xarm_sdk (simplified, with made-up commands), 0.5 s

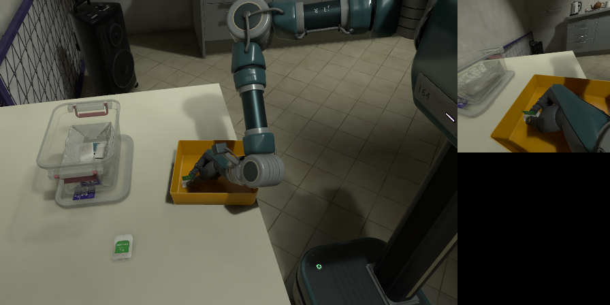R 551 -150 772, 73 -5 -68, -7 -100 0, 0, tips 15 36 126, 17 53 126, 6 44 68, -10 42 60, -21 40 54. Camera 574 444 1432, -14 -71 -69, -98 20 0
arm.set_servo_cartesian([550.9, -149.9, 771.9, -179.8, -47.3, -4.2])
arm.set_gripper_position(0)
arm.move_thumb(14.9, 35.8, 126.0)
arm.move_index(16.6, 53.0, 125.9)
arm.move_middle(6.0, 43.7, 67.6)
arm.move_ring(-9.6, 41.8, 60.1)
arm.move_little(-21.4, 40.4, 54.5)

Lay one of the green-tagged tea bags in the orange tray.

arm.set_servo_cartesian([550.7, -149.2, 770.8, -179.8, -47.2, -4.3])
arm.set_gripper_position(92)
arm.move_thumb(15.0, 23.8, 125.0)
arm.move_index(15.6, 71.0, 126.9)
arm.move_middle(6.0, 43.7, 72.6)
arm.move_ring(-9.6, 40.8, 62.1)
arm.move_little(-20.4, 38.4, 57.5)
